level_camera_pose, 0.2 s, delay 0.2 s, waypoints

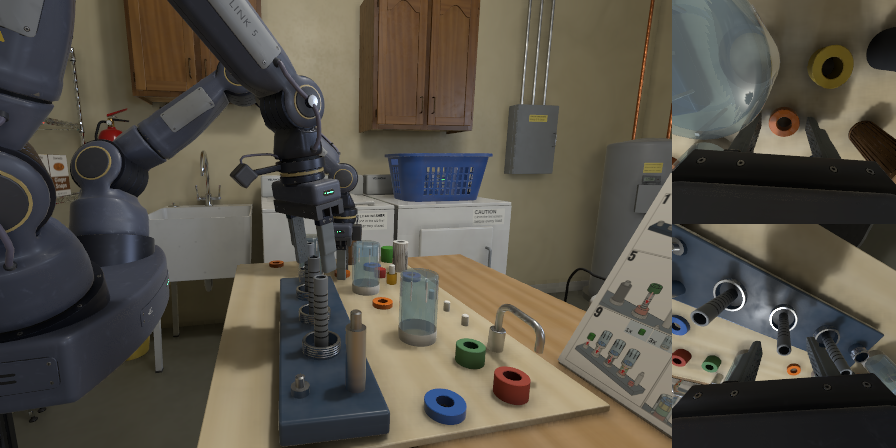R -33 144 518, 12 99 10, -64 0 77, 57. L 16 258 819, 0 100 0, 11 0 99, 57. Base. Camera 280, 0 17 99, 100 0 0
R492536379512599510436500577057 L504564455500600500511500599057 B500500500

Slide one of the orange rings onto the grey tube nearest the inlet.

R501519378511599504465500594057 L504564455500600500511500599000
